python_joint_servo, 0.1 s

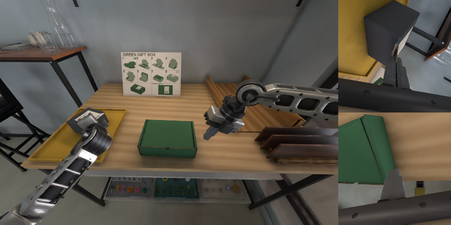R joints 91 56 -96 116 -83 67 -119, 398 -147 98, 2 34 -94, -6 -94 -34, 0. L joints 9 33 -24 122 -31 -85 167, 482 334 96, 75 58 -33, 12 37 92, 0. Torso joints 386. Base. Head 0 40. Camera 124 0 448, 77 0 -64, 0 -100 0
right.servo_j([1.584, 0.973, -1.676, 2.021, -1.440, 1.170, -2.069])
right.gripper.move(0.000)
left.servo_j([0.155, 0.574, -0.423, 2.135, -0.533, -1.489, 2.918])
left.gripper.move(0.000)
torso.move(0.386)
base.move(0.000, 0.000, 0.000)
head.move(-0.001, 0.700)

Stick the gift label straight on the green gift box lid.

right.servo_j([1.585, 0.974, -1.675, 2.022, -1.438, 1.172, -2.070])
left.servo_j([0.142, 0.497, -0.402, 2.165, -0.570, -1.508, 2.839])
head.move(0.001, 0.699)
